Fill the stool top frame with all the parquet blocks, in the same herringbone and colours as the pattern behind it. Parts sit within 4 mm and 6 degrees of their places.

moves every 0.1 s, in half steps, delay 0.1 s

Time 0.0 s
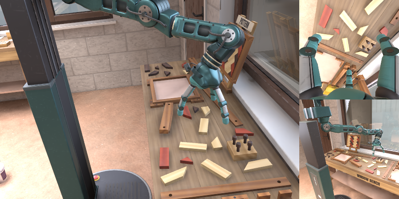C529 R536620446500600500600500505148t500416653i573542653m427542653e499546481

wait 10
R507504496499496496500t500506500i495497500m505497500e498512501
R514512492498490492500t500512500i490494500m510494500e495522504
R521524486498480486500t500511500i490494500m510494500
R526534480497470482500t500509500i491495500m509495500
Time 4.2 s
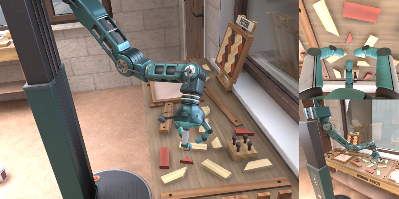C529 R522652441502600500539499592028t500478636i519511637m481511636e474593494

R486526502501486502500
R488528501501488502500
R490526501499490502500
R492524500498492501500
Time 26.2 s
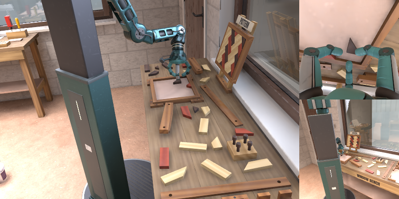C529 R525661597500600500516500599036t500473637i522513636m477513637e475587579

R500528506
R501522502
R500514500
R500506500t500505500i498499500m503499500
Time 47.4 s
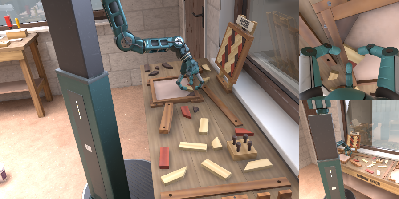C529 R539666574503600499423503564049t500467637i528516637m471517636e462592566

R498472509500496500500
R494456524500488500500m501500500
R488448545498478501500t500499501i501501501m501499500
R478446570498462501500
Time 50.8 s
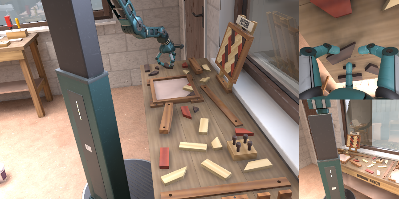C529 R514667661500600500438500422051t500466638i529517638m471517638e471583596

R500514500
Rt500503498i498499498m503498498
R500502500t500505498i496498498m505497498
Ri496498499
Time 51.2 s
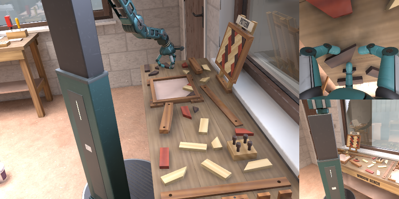C529 R514670661500600500438500422048t500468637i528516637m472516637e472582597

Ri496497500m504497500
Rt500501500i496497500m504498500
Ri496498500m504498500
Rt500504500
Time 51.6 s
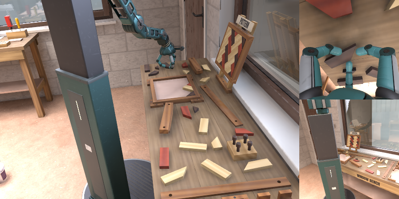C529 R514670661500600500438500422038t500471636i523513637m477513636e472582597

Rt500503499i498499498m502499498
Rt500505498i496498497m505497497
Ri496498497
Rt500505497i496498498m507496496
Rt500505498
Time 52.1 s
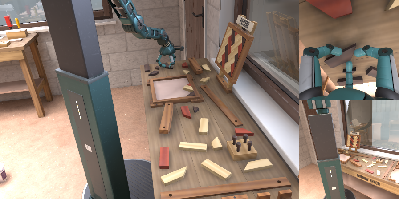C529 R514670661500600500438500422035t500472637i520511634m477513637e472582597

hold
Ri498499499
hold
hold
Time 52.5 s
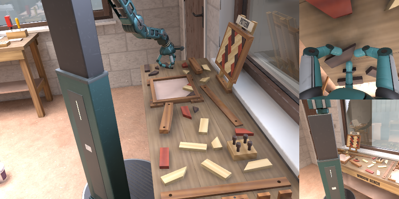C529 R514670661500600500438500422034t500472637i519511634m477513636e472582597

R500500500
R500492500
R499480498500504500500
R504462491500518500500
R505452480501534502500
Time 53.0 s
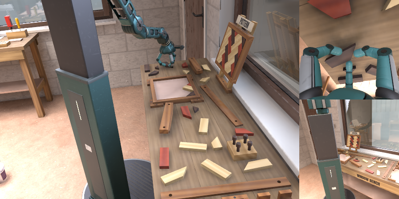C529 R514667661500600500436500423034t500472637i518511634m477513636e471583596

R510450468499554502500
R512454461499570502500t500506496i499500500m506496497
R513462459496576501500
R515470458496578501500
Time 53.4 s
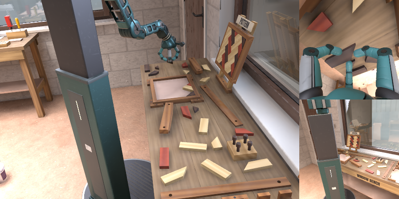C529 R516657654499600500411499455034t500472637i518511634m478513636e468586591

R515476458496578501500
R515480456496578501500
R515484456494578502500
R513486457494578502500
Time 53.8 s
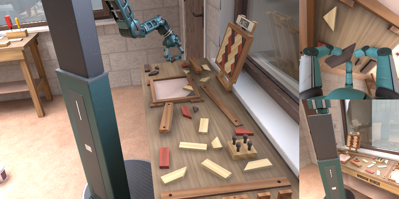C529 R519652645497600499401497510034t500472637i518511634m478513636e468586591

R513486459494578502500
R513488457494578502500
R515490456494576502500
R515494456494576502500
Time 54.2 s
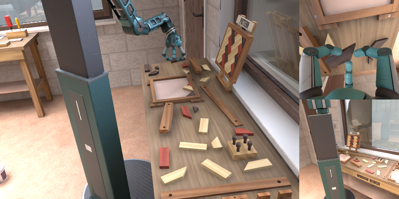C529 R522650636496600498422498562034t500472637i518511634m478513636e472583594

R515494458496578499500
R515496458496578499500t500507496i499500500m505496497
R520498461499576496500
R527504463505576495500
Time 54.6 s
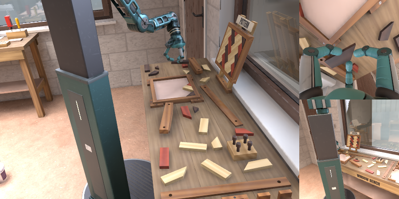C529 R525649627495600498467500594034t500472637i518511634m477513636e478580596

R536510467511574489500m505496497
R541512470517574485500m505496497
R539514468517574485500m505496497
R537514469517574487500i499500500m505496497
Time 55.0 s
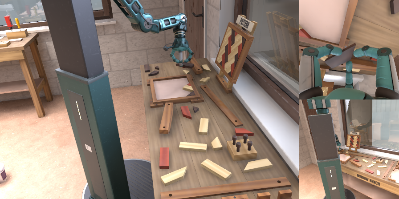C529 R533651620505600508520491598034t500472637i518511635m477513636e484580592

R533512468516574491500m505495497
R528512467513576494500m505495497
R523512464510578499500m505495498
R518510462509578502500m505495498
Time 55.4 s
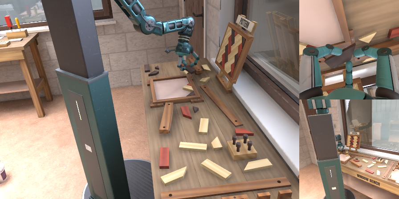C529 R540653614516598512566480572034t500472637i518511635m477513636e487581586

R513508459506576507500m505495497
R509510456503576512500m505495497
R502510454499576517500m505496497
R496508455495568520500m504496497
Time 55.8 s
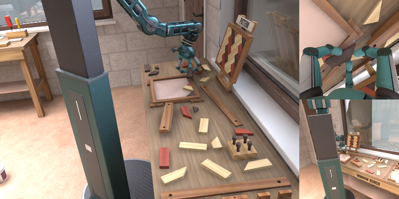C529 R542656605516599506595483525034t500472637i519511635m477513637e491580580

R496504470496542514500i500501500m504496497
R499502488499518504500m504496497
Rm504496497
R498500501t500506497i499500500m505495497
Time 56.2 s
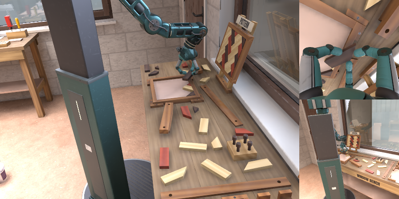C529 R542657600509600501600491499034t500472636i519511635m477513637e494579578

Rm506495497
R497500497499502502500m506495497
R489502482494516514500i498500499m506495496
R481504468491530527500i498500499m505495496
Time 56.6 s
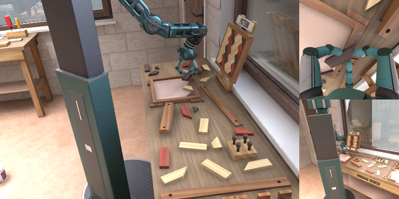C529 R541657599507600500600493497034t500472636i519511635m477513637e494579577

R477504469492526529500m505495497
R478502479492514523500i499500500m505495497
R485502490496504514500i499500500m505495497
R495504495i499500500m506495496
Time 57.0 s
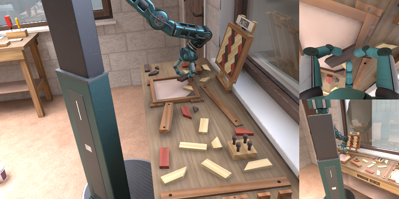C529 R536657593489599494598510482034t500472637i519511635m477513637e502574577

Ri499500499m505495496
Rm505495497
Rm505495497
R500500500i499500500m505495497
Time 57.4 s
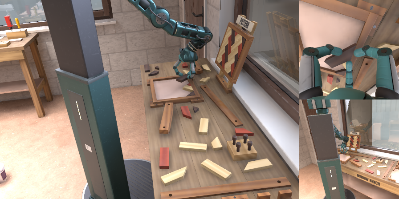C529 R535658593488599494598511482034t500472637i519511635m477513637e504572577

Ri499500500m506495496
Ri499500500m506495496
Ri499500500m505495496
R500500500500502500500i499500500m505495496
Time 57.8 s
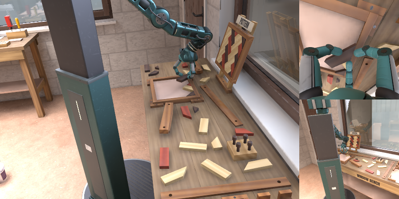C529 R535658593488599494598511482034t500472637i519511635m477513637e504572577

Ri499500500m505495497
Ri499500500m505495497
R500500500499500498500m505495497
R501504502502500491500i499500499m506495496
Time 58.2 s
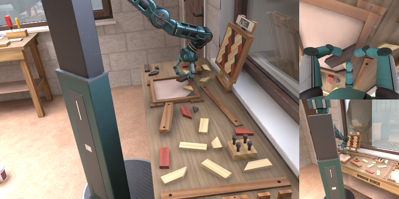C529 R536658593488599495598511481034t500472637i519511635m477513637e504572577

R501510502502502485500i499500499m506495496
R499516502503504482500i499500499m505495496
R501518502504504484500i499500500m505495497
R501516502502502491500i499500500m505495497
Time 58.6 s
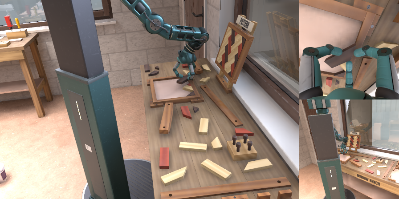C529 R536660593498600496598501480034t500472637i519511635m477513637e497578575

R502514501501500496500i499501500m505495497
R500516500i499501499m506495496
R500518500i499501499m506495496
R501514498i499501500m505495497
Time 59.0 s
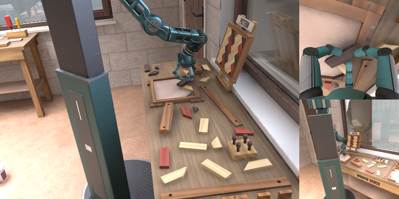C529 R536664594501600497598499479034t500472637i519511635m477513637e495579575

R503508497i499501500m505495496
R505504495i499501500m505495496
R505502496i498501500m506495496
Ri498501500m506495497
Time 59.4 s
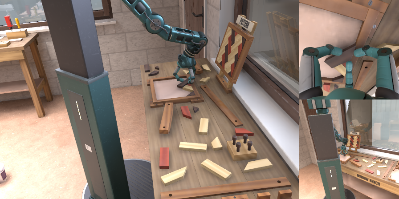C529 R537666593501600497598499479034t500472637i519511635m477513637e497577575

Rt500505498i498499499m504497498
Rt500502499i500500499m501499499
Rt500499500i501501500m499500500
Ri502501500m499501500
R502500499t500497500i503502501m498501500
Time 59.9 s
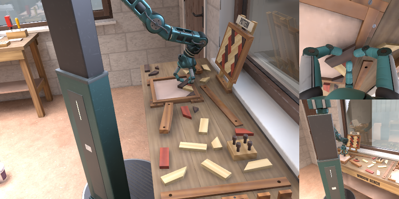C529 R537666593501600497598498479034t500472637i519511634m477513637e498577575

Rt500496500i506503501m496502500
Rt500496501i507504502m495503501
Rt500498500i506504501m496502500
Ri504502501
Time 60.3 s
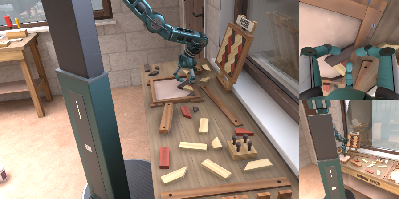C529 R537666593501600497598498479044t500468637i524514636m474515637e498577575

hold
Ri501501501
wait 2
R499490498
R501480496
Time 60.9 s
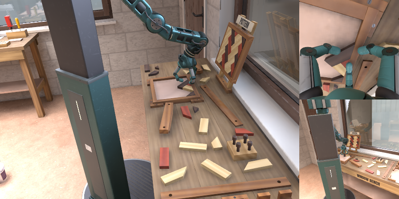C529 R537666593501600497598499479049t500467637i528516637m472516637e498577575

R503472489501496496500
R508468477503492487500t500499502i501501502m499501502
R524468458504484470500
R535468438504474455500i501501501
